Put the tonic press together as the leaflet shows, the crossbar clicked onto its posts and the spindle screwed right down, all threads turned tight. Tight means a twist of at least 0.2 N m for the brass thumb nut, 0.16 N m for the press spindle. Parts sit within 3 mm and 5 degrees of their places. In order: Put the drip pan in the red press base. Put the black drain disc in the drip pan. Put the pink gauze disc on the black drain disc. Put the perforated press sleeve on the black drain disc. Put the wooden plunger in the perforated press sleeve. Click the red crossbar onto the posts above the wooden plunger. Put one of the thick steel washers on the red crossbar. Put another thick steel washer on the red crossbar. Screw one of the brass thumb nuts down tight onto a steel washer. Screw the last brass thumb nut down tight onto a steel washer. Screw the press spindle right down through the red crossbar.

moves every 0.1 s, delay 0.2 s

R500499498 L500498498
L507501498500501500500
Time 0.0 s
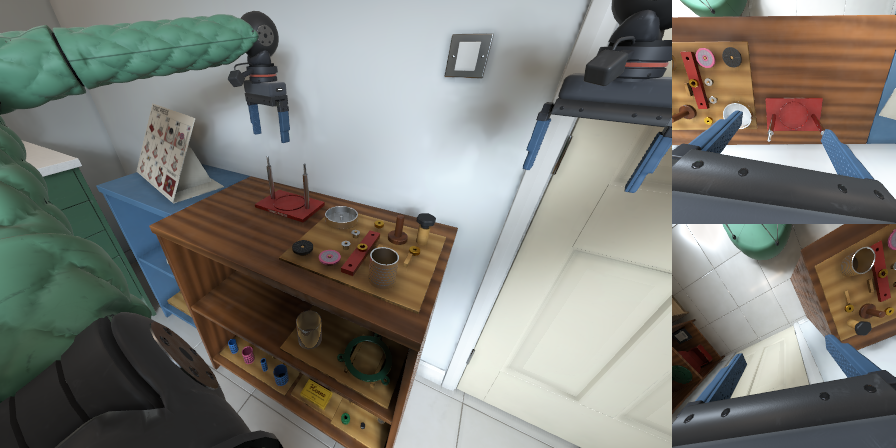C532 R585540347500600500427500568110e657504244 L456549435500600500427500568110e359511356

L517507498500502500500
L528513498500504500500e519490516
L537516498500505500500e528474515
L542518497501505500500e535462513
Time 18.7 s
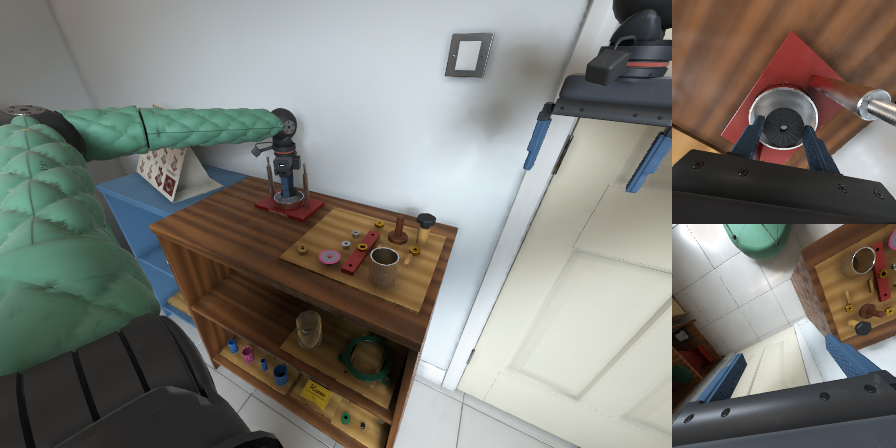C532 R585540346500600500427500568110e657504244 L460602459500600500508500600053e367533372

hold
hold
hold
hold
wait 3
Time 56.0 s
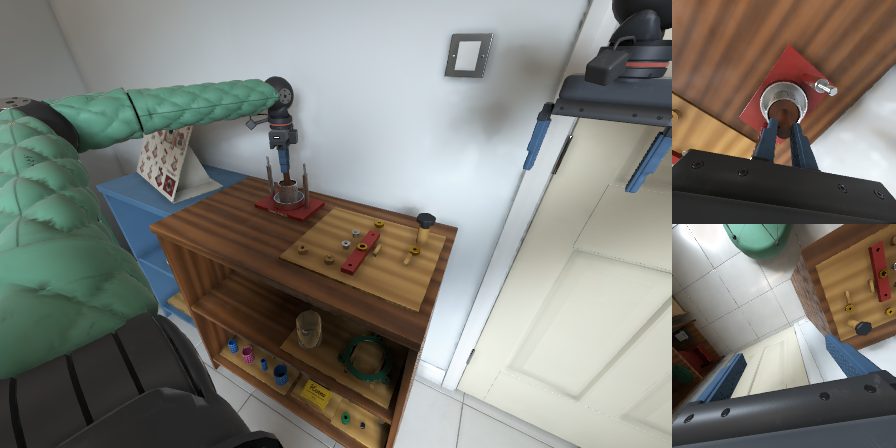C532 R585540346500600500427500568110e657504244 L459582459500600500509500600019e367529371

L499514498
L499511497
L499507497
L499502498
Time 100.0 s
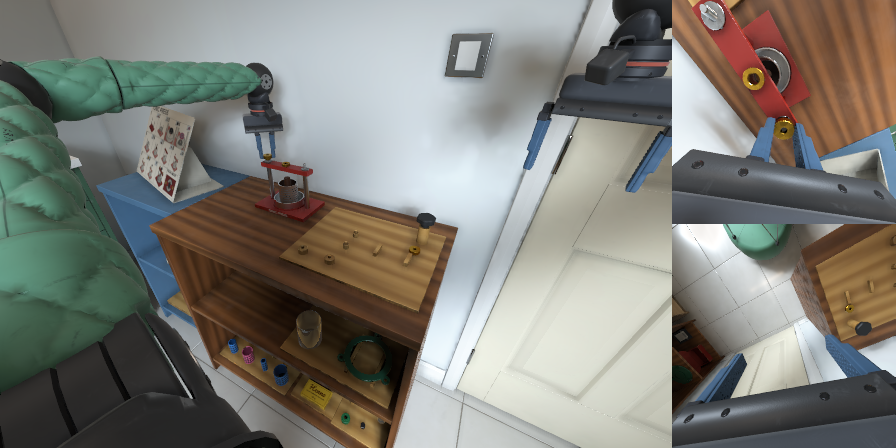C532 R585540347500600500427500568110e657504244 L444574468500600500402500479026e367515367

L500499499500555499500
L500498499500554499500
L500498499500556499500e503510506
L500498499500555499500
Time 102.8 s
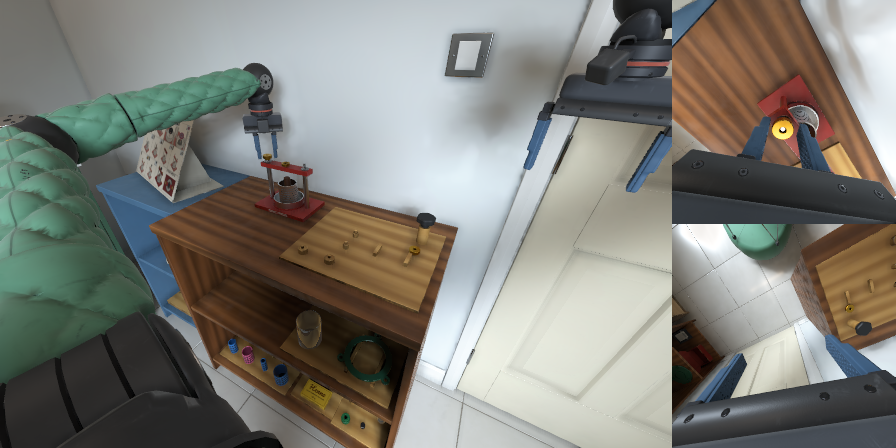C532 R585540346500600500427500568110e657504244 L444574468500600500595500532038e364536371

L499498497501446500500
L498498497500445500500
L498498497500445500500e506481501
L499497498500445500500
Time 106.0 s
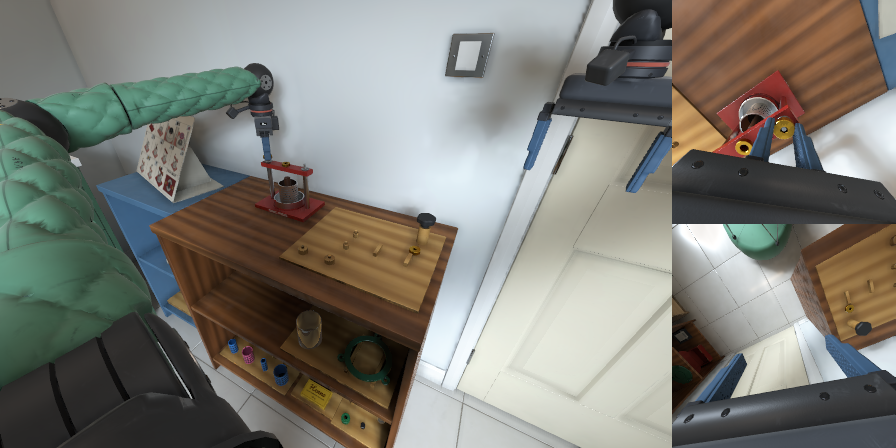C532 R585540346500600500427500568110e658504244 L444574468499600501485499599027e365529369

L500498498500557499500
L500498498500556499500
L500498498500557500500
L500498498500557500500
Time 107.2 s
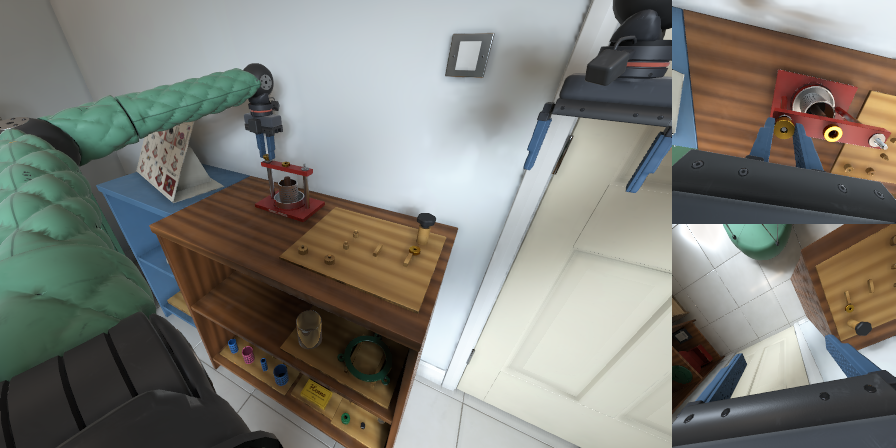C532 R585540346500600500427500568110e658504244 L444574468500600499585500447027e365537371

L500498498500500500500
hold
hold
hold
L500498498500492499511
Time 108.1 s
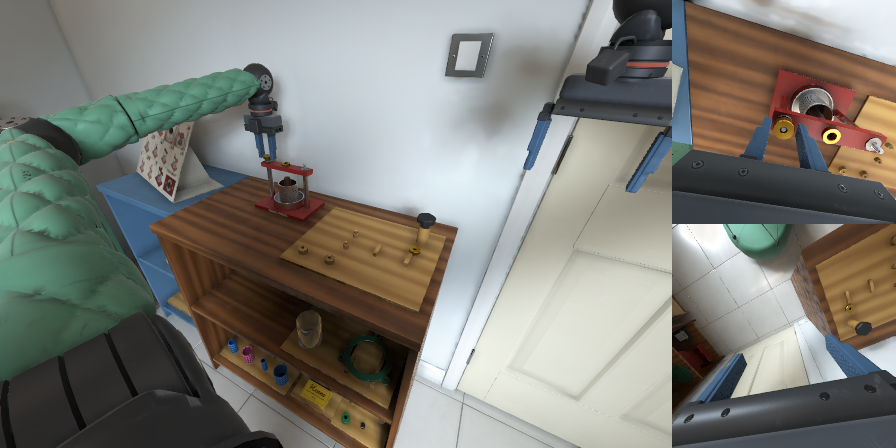C532 R585540347500600500427500568110e658504244 L444574468500600499591499458038e365537371

L499498497500443500500
L499499498500443500500
L499498498500445501500
L499498497500444501500
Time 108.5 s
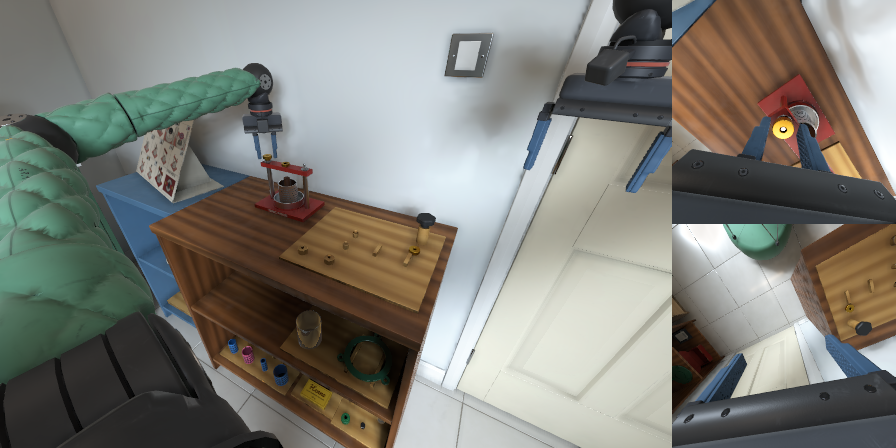C532 R585540346500600500427500568110e657504244 L444574468500600499595500533038e364535371

L499497497500443500500
L499498497501444500500
L499498498501445501500
L499498498500443501500
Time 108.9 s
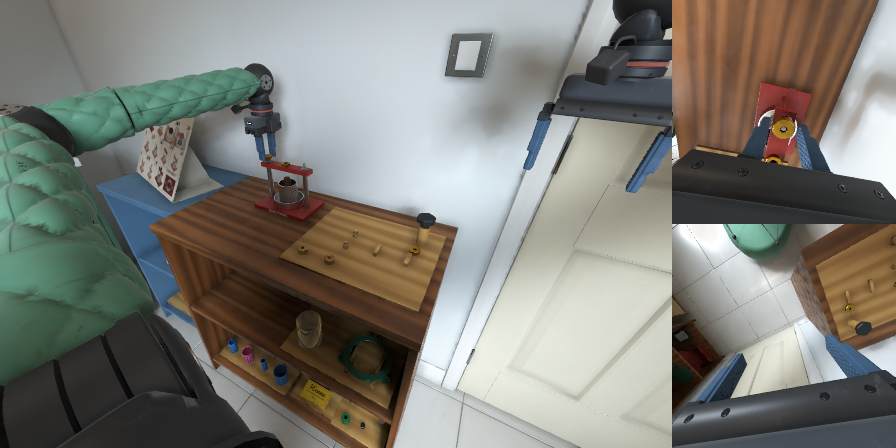C532 R585540346500600500427500568110e657504244 L444574468500600499540501592038e365532370

L499498497500444500500
L499498497500444500500e507482501
L499498498500445500500
L499497498500445500500
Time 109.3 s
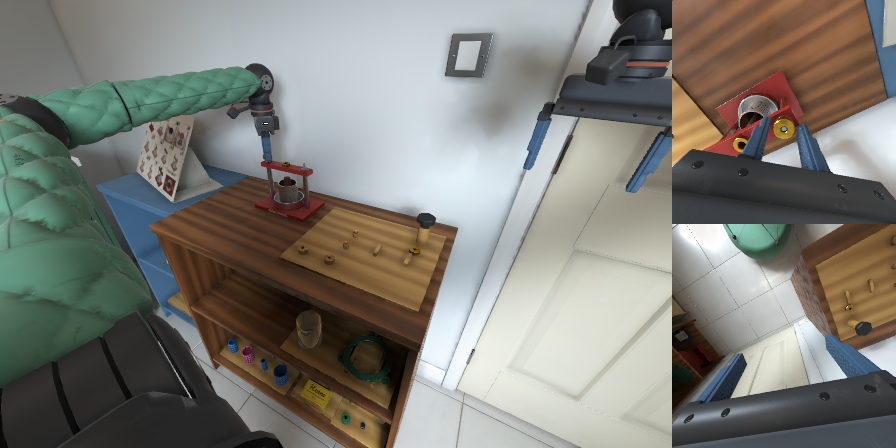C532 R585540346500600500427500568110e657504244 L444574468499600499458500591038e365528369

L499498497500445501500
L500497498500444501500e509480500
L500498498501444500500
L499498498501444500500
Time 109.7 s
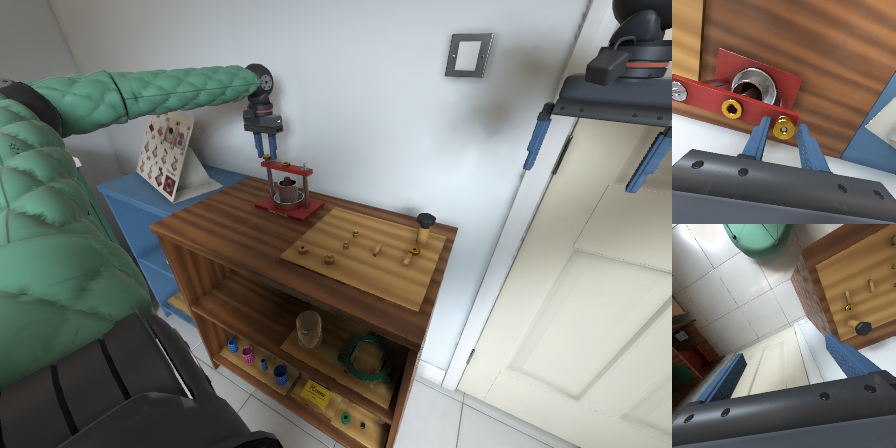C532 R585540346500600500427500568110e657504244 L444574468499600499405500531038e366521368

L499498497500444500500e511480501
L500497498500443500500
L500497498500448501480
L500498498500475500500
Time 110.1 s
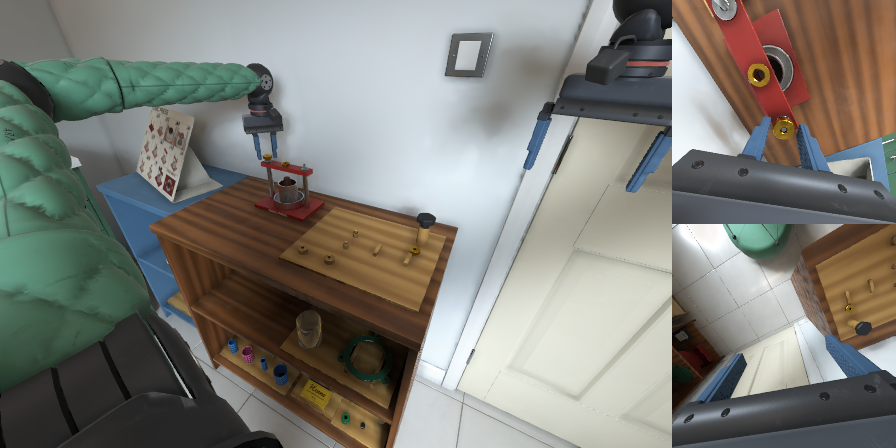C532 R585540346500600500427500568110e657504244 L444574468500600499413499451038e368513366

L499498498500505500500
L499498498500532499500
L499498498500548499500e499517508
L500498498501554499500
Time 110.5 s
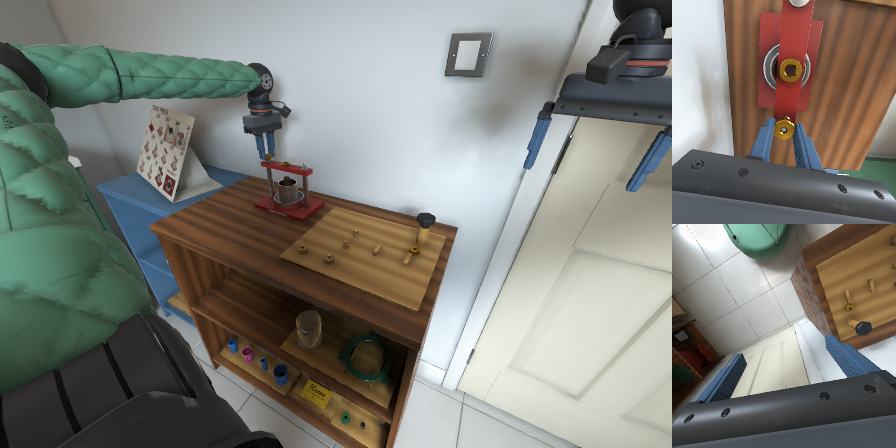C532 R585540347500600500427500568110e657504244 L444574468499600498438498422027e369509366

L500498498501558499500
L500498498500558499500
L500498498500556499500e503513508
L500498498500556499500
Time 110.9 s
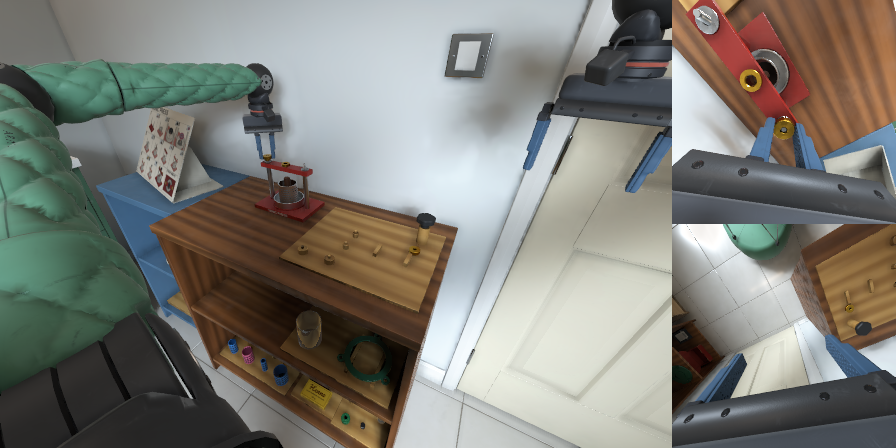C532 R585540346500600500427500568110e657504244 L444574468499600499401499486026e367517367

L500498498500556499500
L500498498500556499500
L500498498500557499500
L500498498500556499500
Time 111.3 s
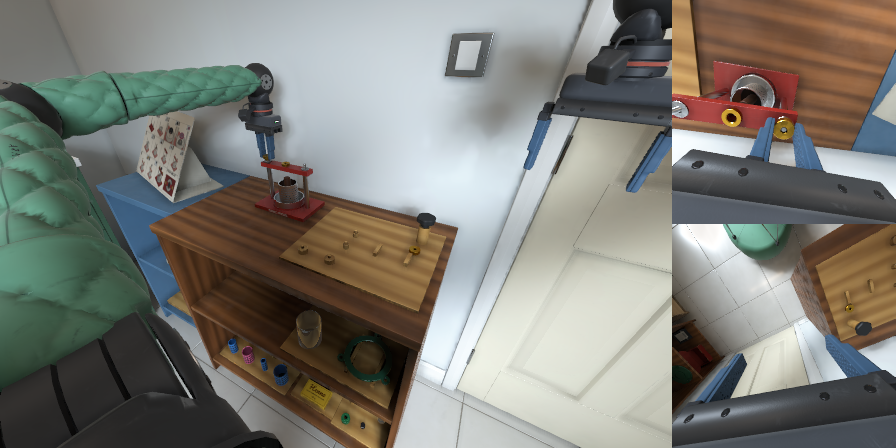C532 R585540346500600500427500568110e657504244 L444574468499600499423500564026e366524368

L500498498500556499500
L500498498500556499500
L500498498500557499500
L500498498500556499500
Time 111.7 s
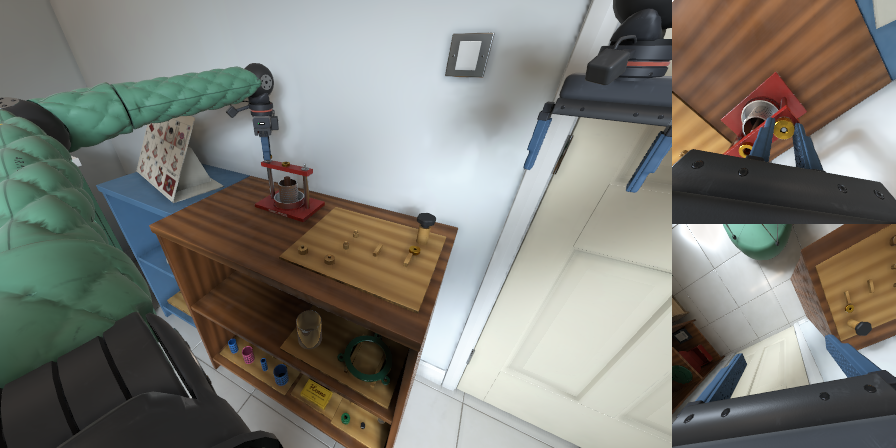C532 R585540346500600500427500568110e658504244 L444574468499600500495500600026e365530370

L500498498499555499500
L500498498499556499500
L500498498500557499500
L500498497500557499500
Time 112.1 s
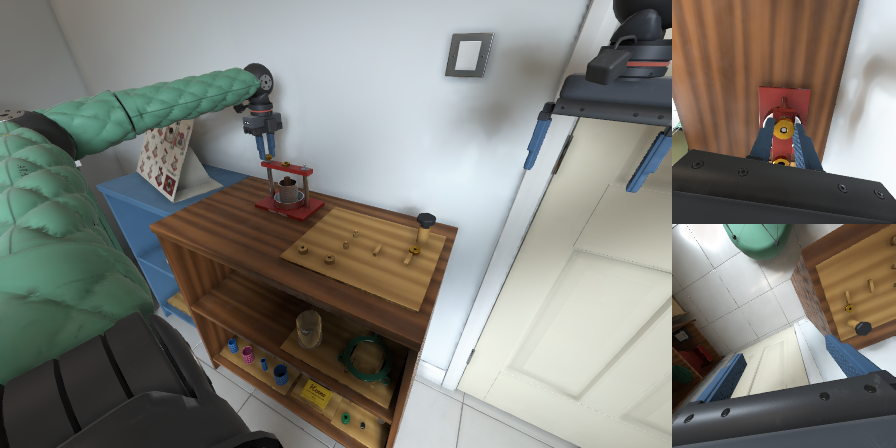C532 R585540346500600500427500568110e658504244 L444574468500600500571501571026e365534370

L500498497500556499500
L500497497500557499500
L500497497500553499500
L500497497500532499500
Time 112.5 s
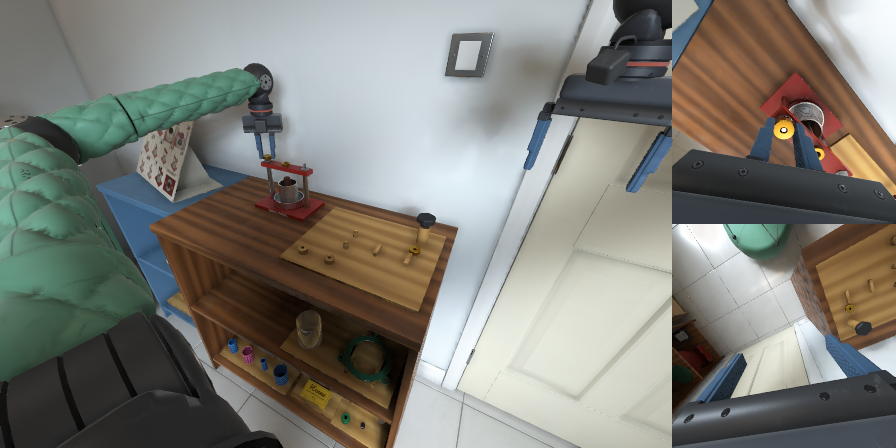C532 R585540346500600500427500568110e658504244 L444574468500600499600500495026e365536371

L500497498500511499500
hold
hold
L499498497500492499512
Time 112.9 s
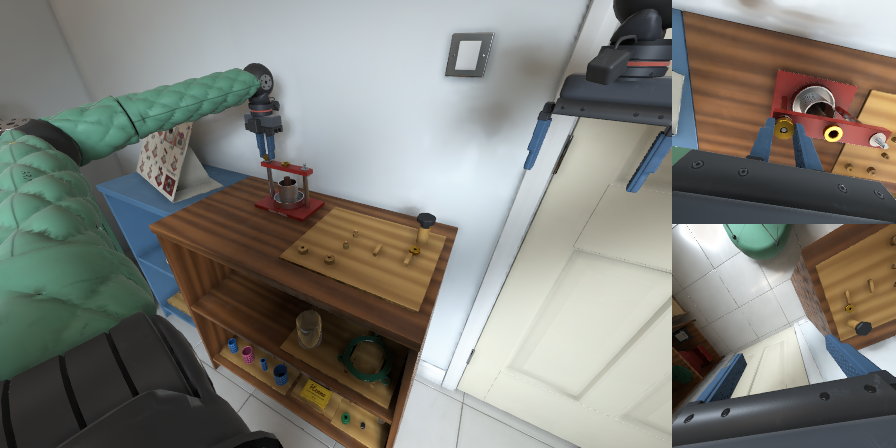C532 R585540346500600500427500568110e658504244 L444574468499600499585500447026e365537371

L499498497500482499500
L499498498500466500500
L499498498500452500500
L499498497501446500500
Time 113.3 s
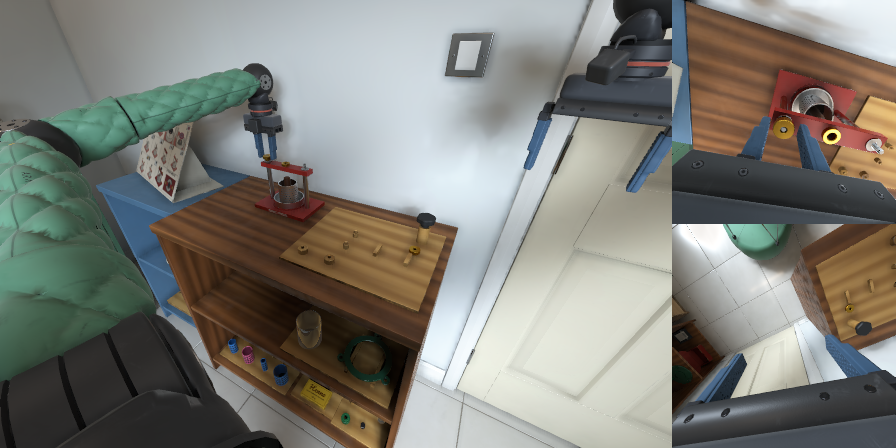C532 R585540346500600500427500568110e657504244 L444574468500600499591500458038e364538371

L499498497501445501500
L499498498500443501500
L499498498500444501500
L499499497500444501500
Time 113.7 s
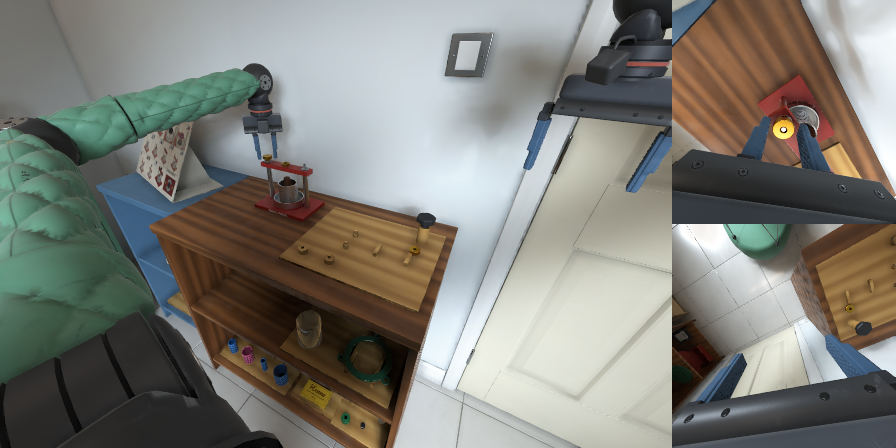C532 R585540346500600500427500568110e657504244 L444574468500600500595500533038e364536371

L499498497501444500500
L499497498501445500500
L498498498500444500500
L499498497500444501500
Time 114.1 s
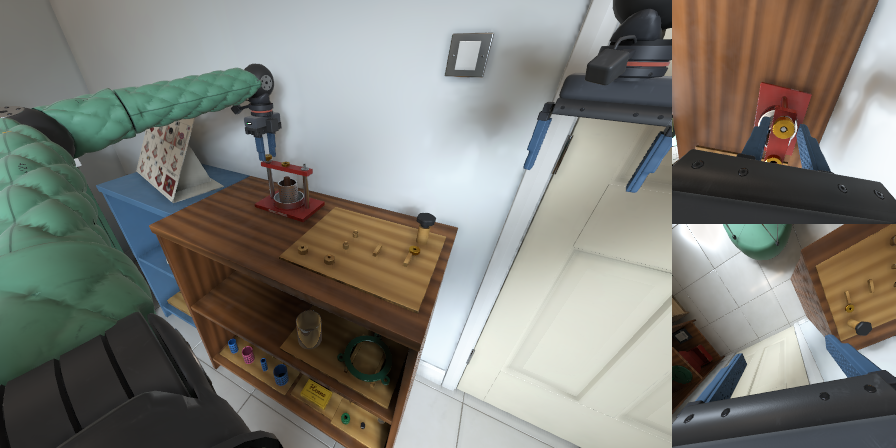C532 R585540346500600500427500568110e657504244 L444574468499600500540501592038e364533370

L499498497500444501500e508478501
L499498497500443501500
L499497498501444501500
L499498498501444500500
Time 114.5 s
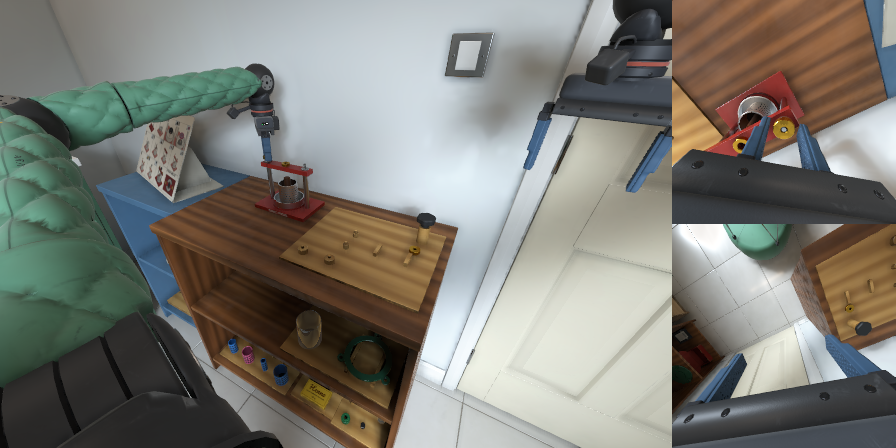C532 R585540346500600500427500568110e657504244 L444574468499600499459500591038e365527369

L499498498501444500500
L499498498500443500500
L500497497500444500500e510479501
L500497497500443501500
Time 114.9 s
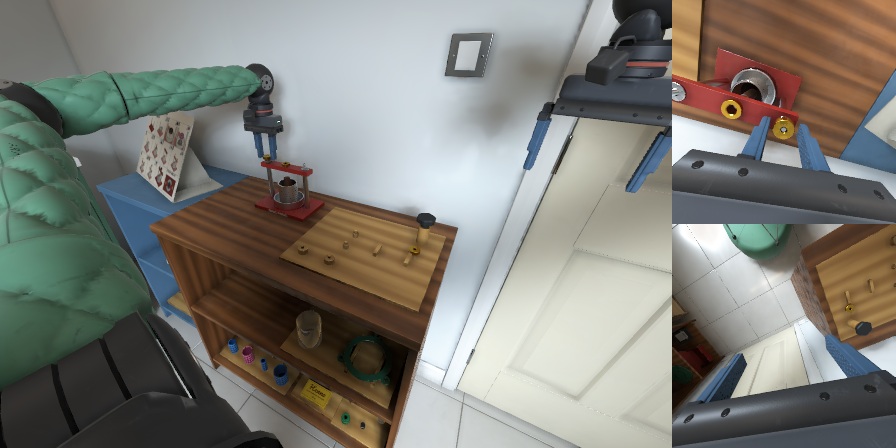C532 R585540346500600500427500568110e657504244 L444574468499600499405499531038e366522368

L500497497501443501500
L500498498501444500500
L499498499501450500480
L499498498500475500500
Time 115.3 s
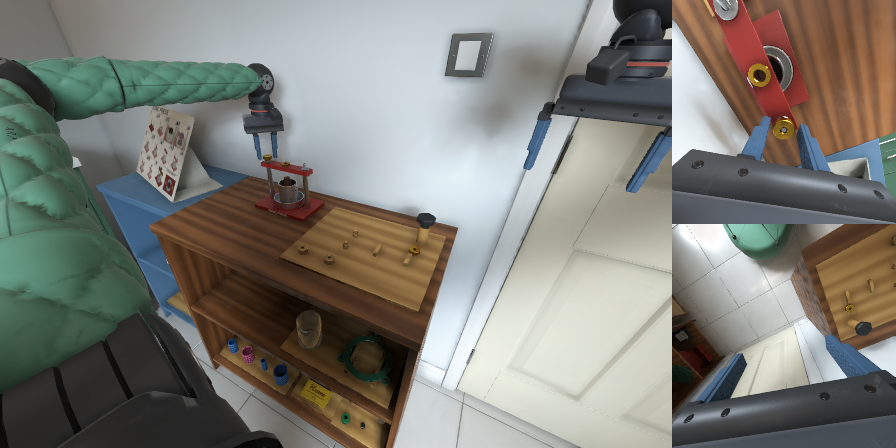C532 R585540346500600500427500568110e657504244 L444574468499600498414498450038e368513367

L500498498500505500500e506499505
L500498498500532500500
L499498498500549500500
L499498498500555499500
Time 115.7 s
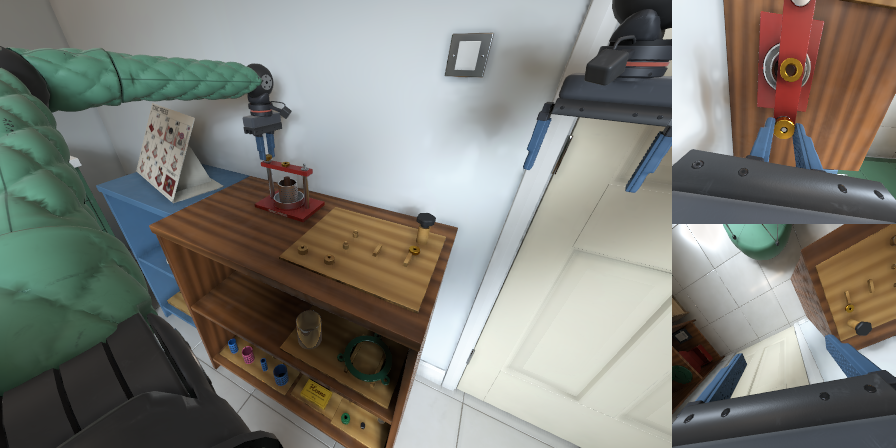C532 R585540347500600500427500568110e657504244 L444574468500600498438498421026e369510366

L499498498500557499491
L500498498500556499500e502514508
L500498498500556499500
L500498498500556499500
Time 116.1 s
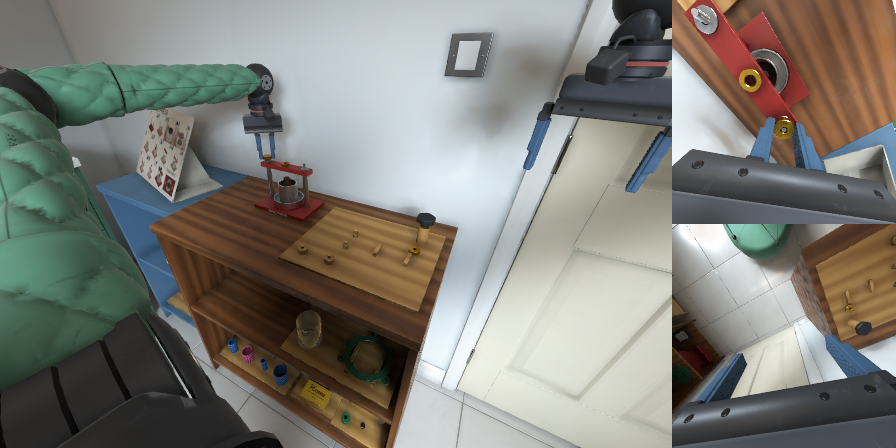C532 R585540346500600500427500568110e657504244 L444574468499600499401499487026e367518367

L499498498499556499500
L499498498499555499500
L499498498500557499500
L499498498500556499500
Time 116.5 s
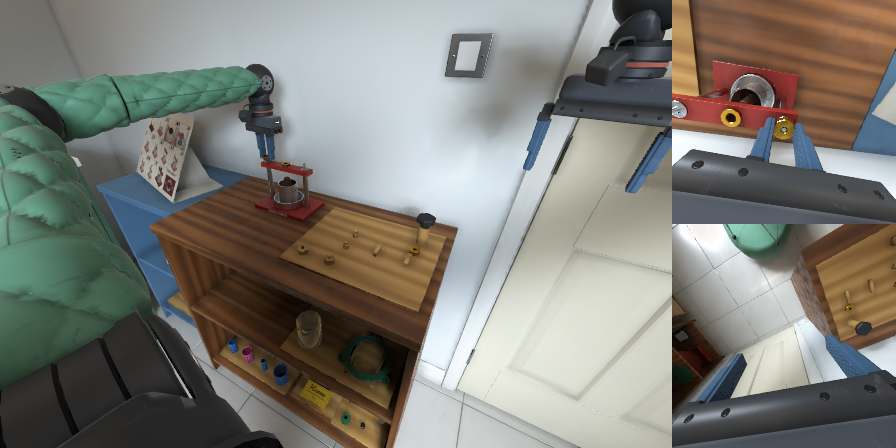C532 R585540346500600500427500568110e657504244 L444574468499600499423499563026e365525369

L499497498500557499500
L499497498500556499500
L499497498499557499500
L499497498500556499500
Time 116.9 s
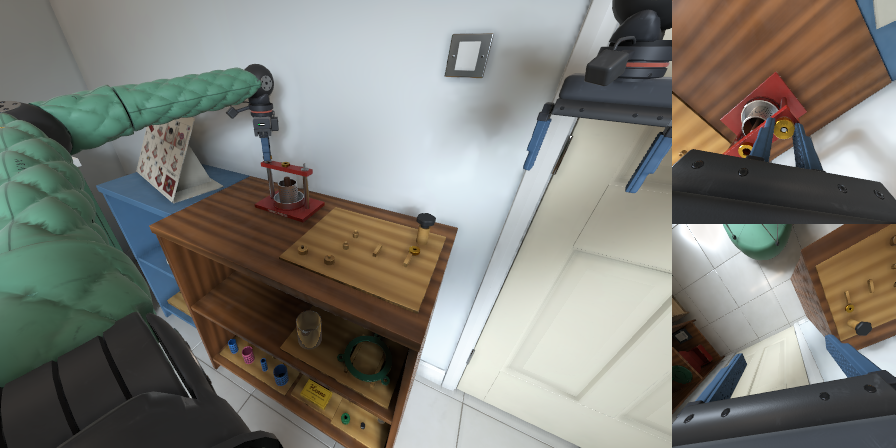C532 R585540346500600500427500568110e657504244 L444574468499600500495500600026e364531370

L499497498500557499500
L499497498500557500500
L499497498500557500500
L500497498500556499500
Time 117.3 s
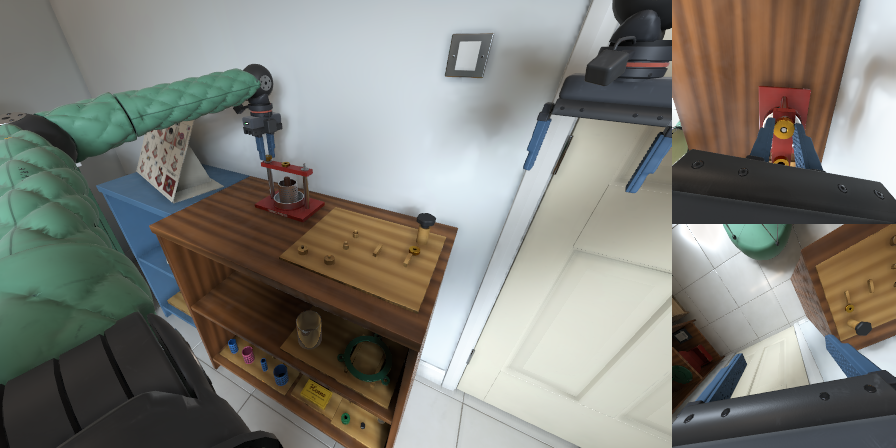C532 R585540346500600500427500568110e657504244 L444574468500600499571501571026e364535370

L499497498500555499500
L499497498500556499500
L499497498500553499500
L500497498500533499500
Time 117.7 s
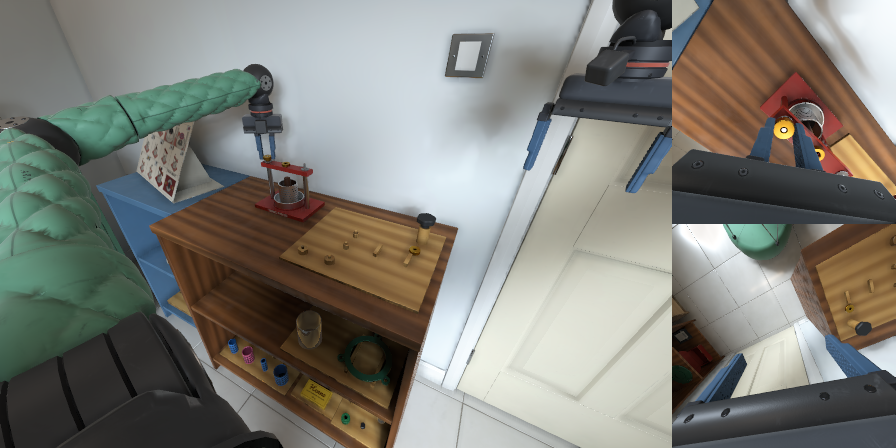C532 R585540346500600500427500568110e657504244 L444575468500600499600500496026e364537371

L500497498500512499500
hold
hold
L499497497500492499512
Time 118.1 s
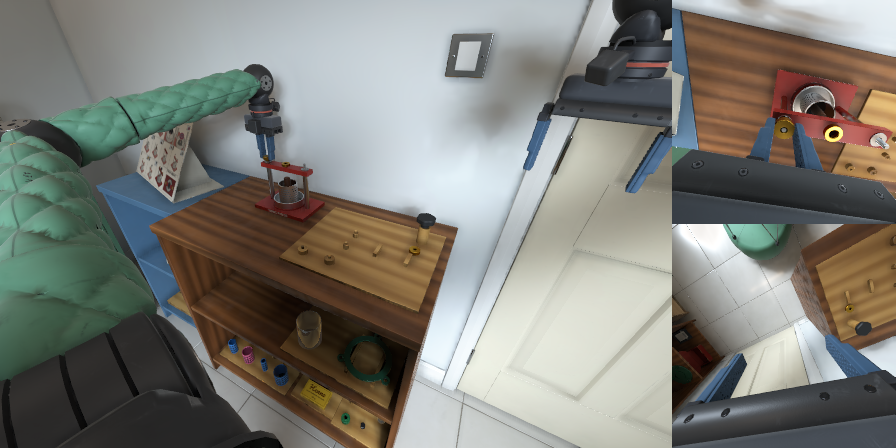C532 R585540346500600500427500568110e657504244 L444575468499600499585500447026e365538371

L499498497500482499500
L499498497500466500500
L500498498500452500500
L500498498501444500500
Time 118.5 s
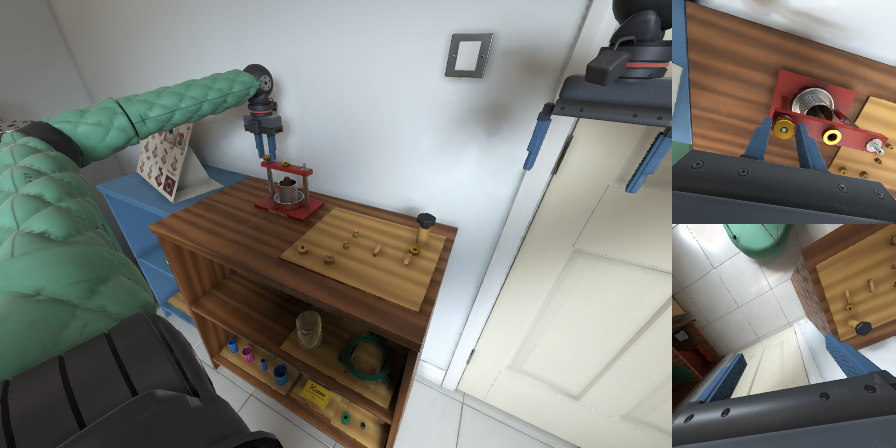C532 R585540346500600500427500568110e657504244 L444574468500600499591500458038e364538371

L499498497501443501500
L498498497500444501500
L499498498500444500500
L499498498501444500500
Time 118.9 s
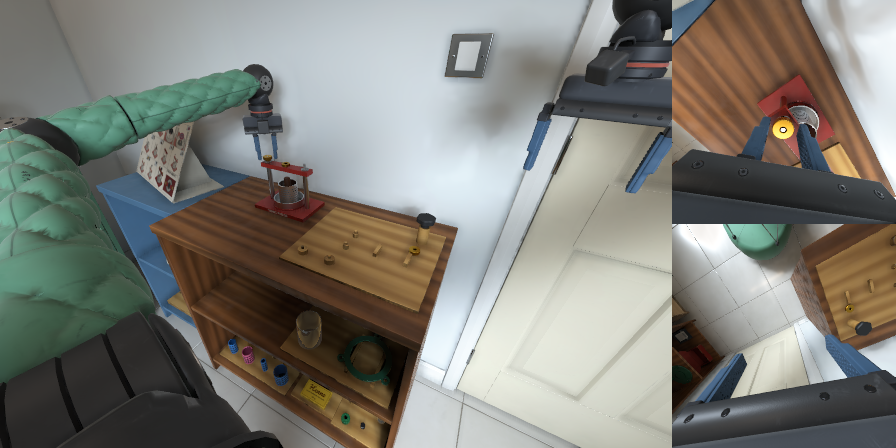C532 R585540346500600500427500568110e657504244 L444575468500600500594500533038e364536371

L499498497501444501500
L499498497500444501500
L499498497500443500500
L499497497500444500500
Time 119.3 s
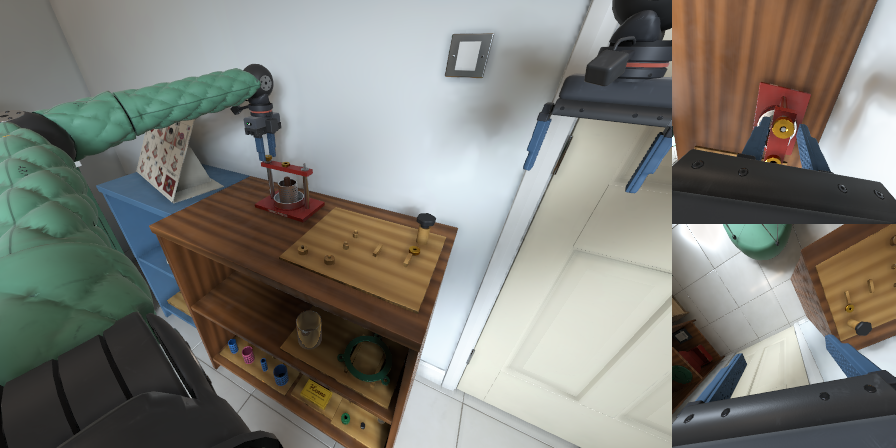C532 R585540346500600500427500568110e657504244 L444574468499600500540500592038e364534370

L498498498500444501500
L499498498500445501500
L499498497501444500500e507482501
L499497497501443500500
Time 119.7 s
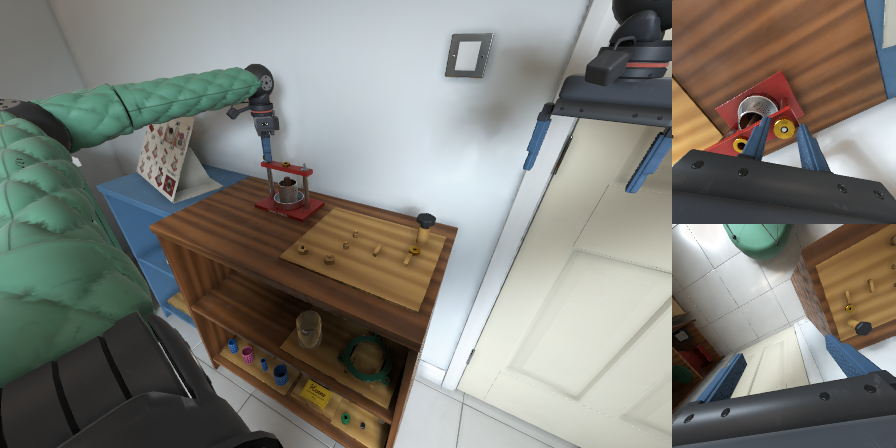C532 R585540346500600500427500568110e657504244 L444575468499600499458500591038e365529370

L499498498500443500500
L499498498500445501500
L500498498500445501500
L500498497501444501500e510480501
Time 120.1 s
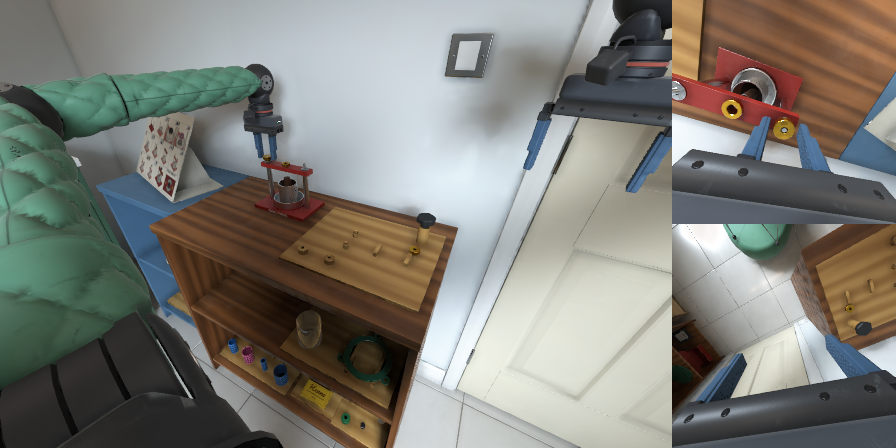C532 R585540346500600500427500568110e657504244 L444574468499600499404499529038e366523368

L499498497501444500500
L499497498501444500500
L499497498500448500480e512480502
L500498498500475500500
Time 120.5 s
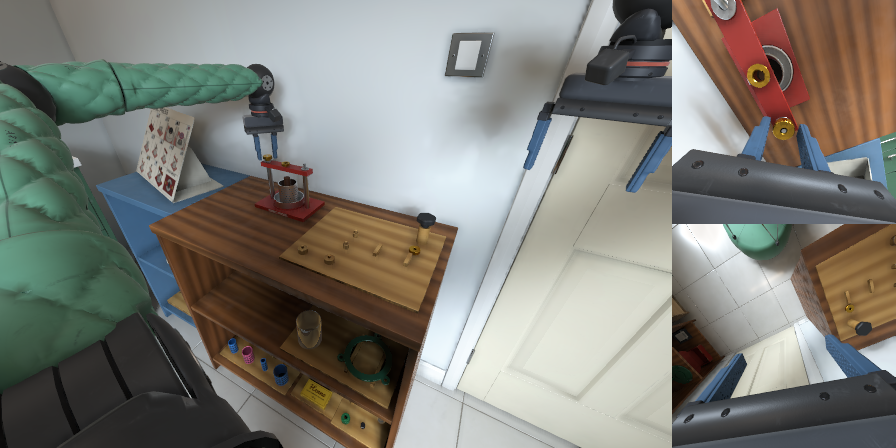C532 R585540346500600500427500568110e657504244 L444574468499600498413498451038e367515367

L500497498501504500500
L500498498500532500500
L500498498500549500500
L500498498500555499500
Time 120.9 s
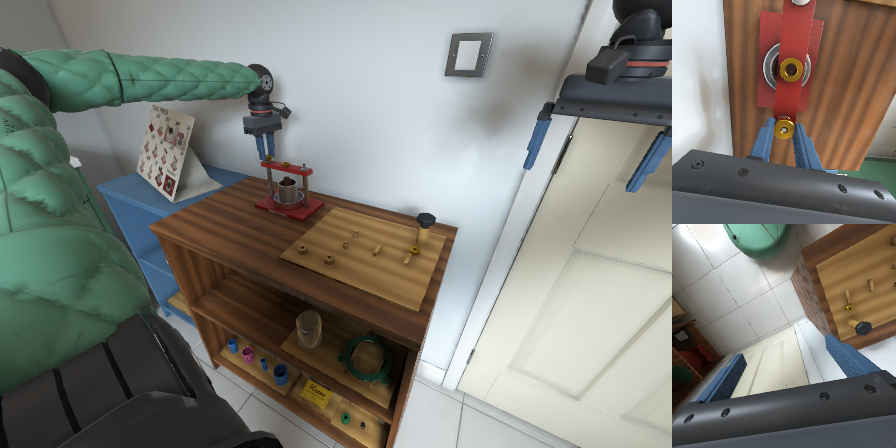C532 R585540346500600500427500568110e657504244 L444574468499600498439498421026e369511366

L500498498499557499500
L499497498499556499500e502514508
L500497498500556499500
L500497498500557499500
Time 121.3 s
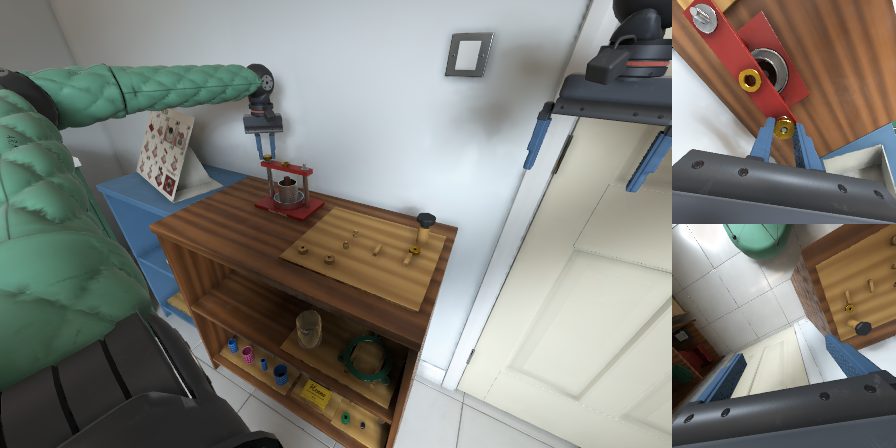C532 R585540346500600500427500568110e657504244 L444574468498600498401498486026e367519368

L500497498500555499500
L500497498500556499500
L499497498500557499500
L499497498500556499500
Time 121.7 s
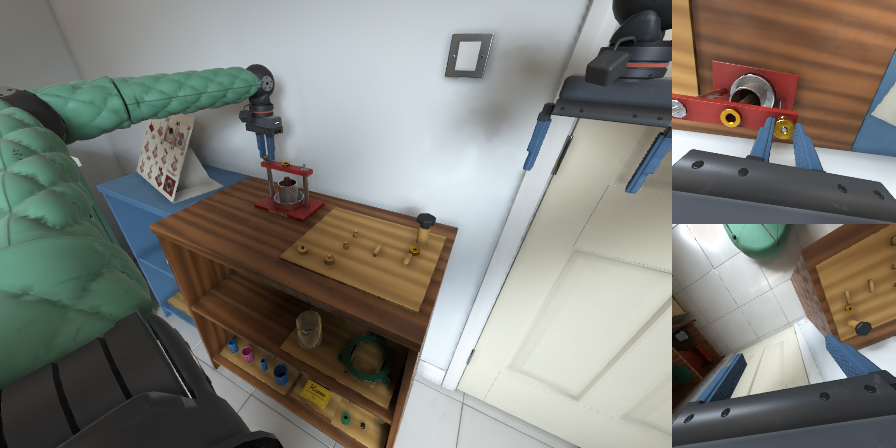C532 R585540346500600500427500568110e658504244 L444575468498600499422499563026e365526369

L499497498499556499500
L500497498499557499500
L500497498500556499500
L499497498500556499500
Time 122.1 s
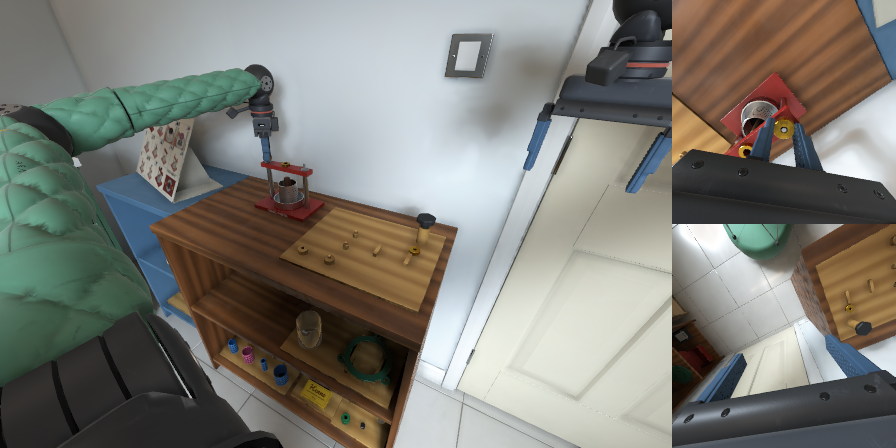C532 R585540346500600500427500568110e658504244 L444575468499600500496500600026e364532370

L499497498500557499500
L500497498500555499500
L500497498500556499500
L500497498500556499500
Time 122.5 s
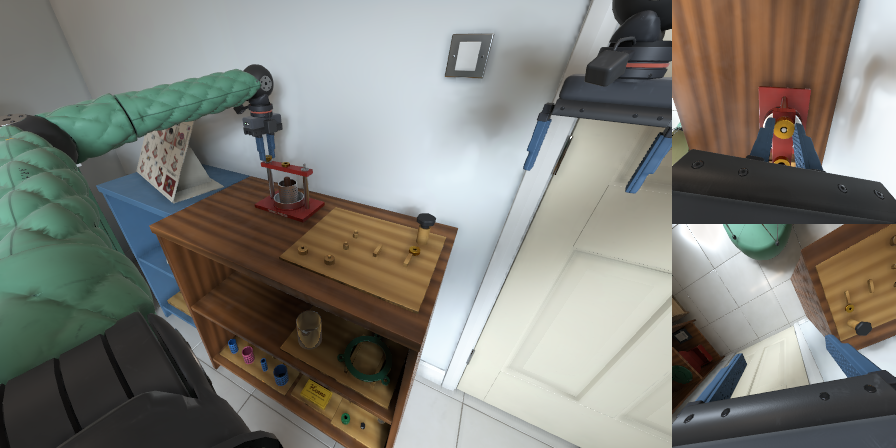C532 R585540346500600500427500568110e658504244 L444575468499600500571501570026e364536371

L500497498500555499500
L500497498500555499500
L500497498500554499500
L500497498500533499500
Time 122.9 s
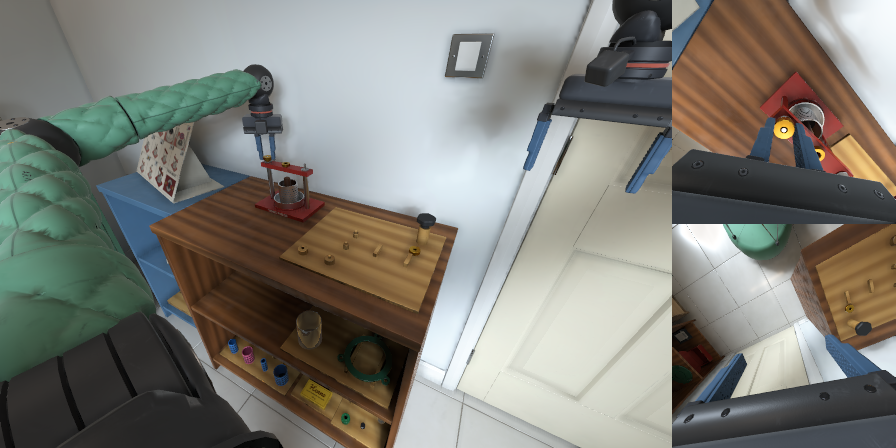C532 R585540346500600500427500568110e658504244 L444575468499600499600501496026e365537371

hold
hold
L500497498500500499500
hold
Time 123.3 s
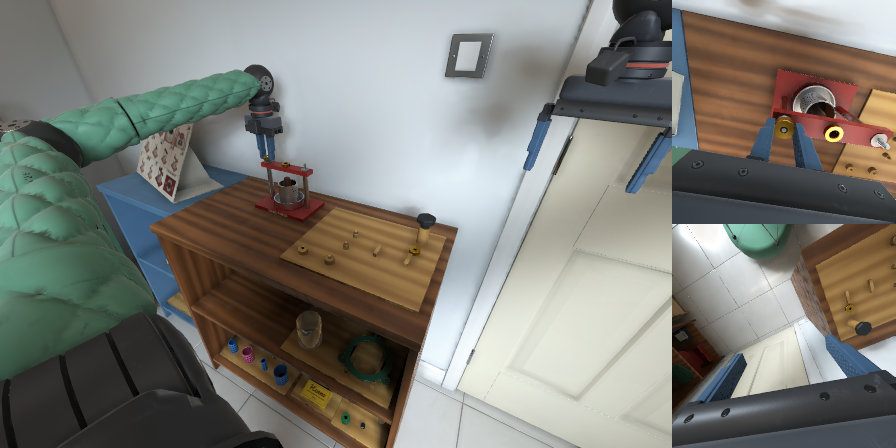C532 R585540346500600500427500568110e658504244 L444575468499600499585500447026e365538371

hold
L499498498500500500500
hold
hold
hold
L499498498500500500500
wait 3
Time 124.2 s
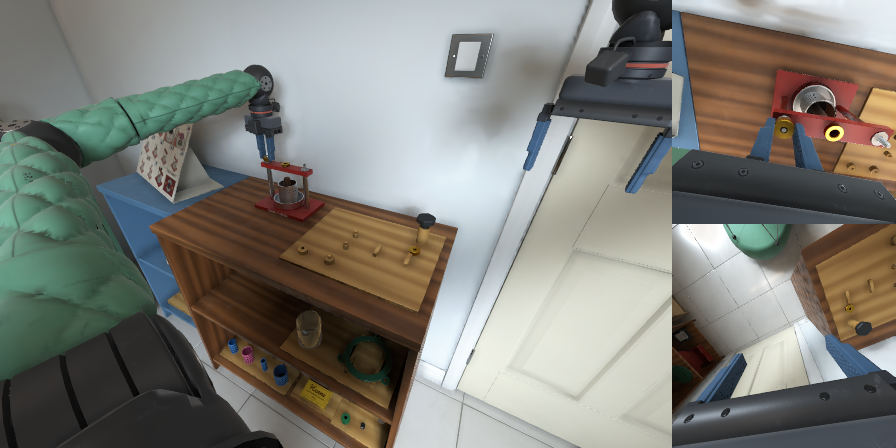C532 R585540346500600500427500568110e658504244 L444575468499600499584500446026e364538371

L499498498500498500512
L500498497500491499500
L500498497500481499500
L499498497500466499500
L499497498500454500500
